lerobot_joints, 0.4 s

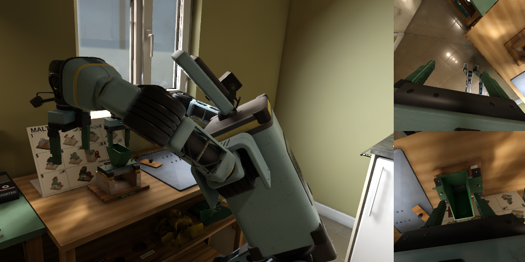R joints 136 14 -91 68 -78 97 -93, 594 -69 212, 0 0 -100, 53 85 0, 66. L joints -1 135 47 86 126 -96 28, 506 351 338, 0 0 -100, 0 -100 0, 110. Torso joints 345. Base. Camera 32 978 627, 20 -94 -28, -97 -23 7
{"right_j1.pos": 135.6, "right_j2.pos": 13.7, "right_j3.pos": -91.3, "right_j4.pos": 68.2, "right_j5.pos": -77.8, "right_j6.pos": 97.0, "right_j7.pos": -92.6, "right_grip.pos": 60, "left_j1.pos": -1.2, "left_j2.pos": 134.9, "left_j3.pos": 46.8, "left_j4.pos": 86.4, "left_j5.pos": 126.3, "left_j6.pos": -96.0, "left_j7.pos": 28.1, "left_grip.pos": 100, "t1.pos": 344.8, "forward.pos": 0.0, "left.pos": 0.0, "turn_left.pos": 0.0}

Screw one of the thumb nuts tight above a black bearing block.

{"right_j1.pos": 140.0, "right_j2.pos": 17.0, "right_j3.pos": -89.4, "right_j4.pos": 62.8, "right_j5.pos": -76.6, "right_j6.pos": 103.3, "right_j7.pos": -97.5, "right_grip.pos": 52, "left_j1.pos": -1.2, "left_j2.pos": 134.9, "left_j3.pos": 46.8, "left_j4.pos": 86.3, "left_j5.pos": 126.3, "left_j6.pos": -96.0, "left_j7.pos": 28.1, "left_grip.pos": 100, "t1.pos": 344.8, "forward.pos": -0.1, "left.pos": 0.0, "turn_left.pos": 0.0}
